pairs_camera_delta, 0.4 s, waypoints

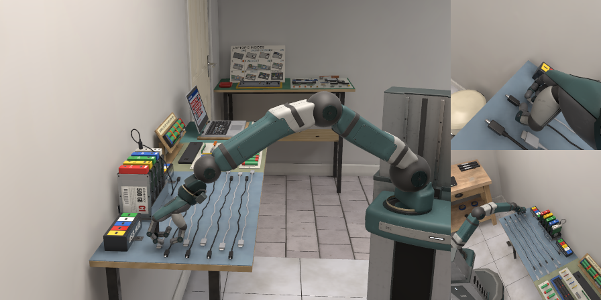R -159 261 1446, 2 99 10, -100 1 7, 6, tips 18 32 106, 18 62 108, 6 43 74. Base. Camera 681, -2 -96 -29

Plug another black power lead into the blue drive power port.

position x=+1 y=+24 z=+7 grip=+1 thumb thumb_x=+0 thumb_y=+0 thumb_z=+0 index index_x=+0 index_y=+0 index_z=+0 middle middle_x=+0 middle_y=+0 middle_z=+0 | base forward=+0 left=+0 turn_left=+0.0
